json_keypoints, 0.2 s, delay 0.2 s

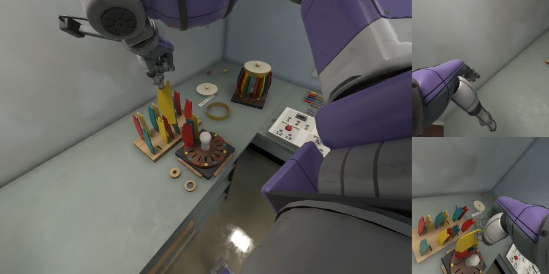R 479 -208 333, 5 -5 -100, 66 -75 7, 0, tips 15 39 123, 17 52 125, 6 44 64, -10 43 56. L 448 271 412, 0 0 -100, -100 0 0, 96, tips 15 12 123, 21 -106 124, 4 -106 125, -13 -107 122. Base. Head -41 49. Camera 115 -50 555, 49 -42 -76, -65 -76 0
{"right": {"points": [473.3, -201.2, 453.0, 472.6, -200.2, 332.5, 485.8, -215.1, 334.0], "thumb": [14.8, 39.4, 123.4], "index": [16.8, 52.2, 125.3], "middle": [6.4, 44.0, 63.7], "ring": [-10.2, 42.5, 56.0]}, "left": {"points": [447.8, 271.1, 531.9, 389.9, 271.0, 411.9, 505.9, 270.8, 411.9], "thumb": [15.1, 12.0, 123.1], "index": [21.1, -105.7, 124.2], "middle": [4.0, -106.2, 125.3], "ring": [-12.5, -106.9, 121.5]}, "base": [0.0, 0.0, 0.000], "head": [-0.710, 0.863]}

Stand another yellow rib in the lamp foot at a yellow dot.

{"right": {"points": [429.4, -216.4, 434.4, 430.3, -217.4, 314.0, 447.7, -227.0, 315.9], "thumb": [17.2, 60.1, 115.1], "index": [20.6, 30.9, 115.3], "middle": [6.4, 45.0, 63.0], "ring": [-10.1, 41.8, 56.6]}, "left": {"points": [447.7, 270.7, 531.9, 389.8, 270.7, 411.8, 505.8, 270.5, 411.9]}, "base": [-0.1, -0.1, 0.000]}
